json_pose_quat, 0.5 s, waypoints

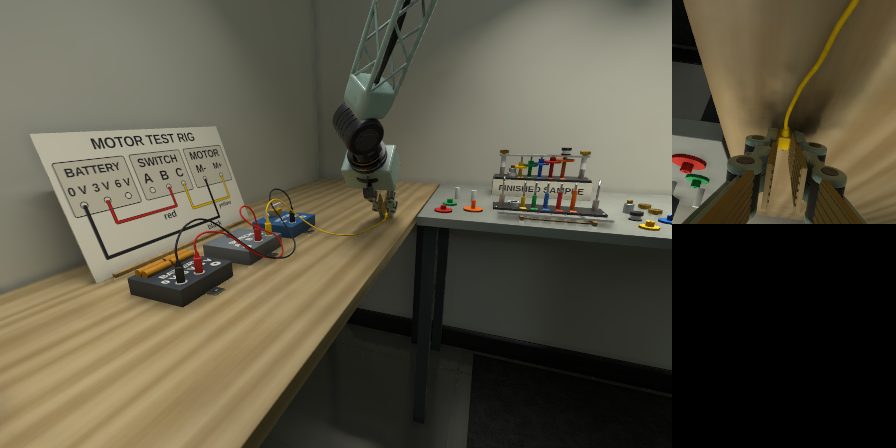R 769 -789 29, -1 -72 -69, 100 -2 0, 12. Camera 534 167 283, 36 -89 -29, -93 -37 -2
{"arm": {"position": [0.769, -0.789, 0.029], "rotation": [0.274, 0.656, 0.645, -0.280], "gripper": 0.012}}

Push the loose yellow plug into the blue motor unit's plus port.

{"arm": {"position": [0.772, -0.789, 0.053], "rotation": [0.255, 0.688, 0.635, -0.242], "gripper": 0.000}}
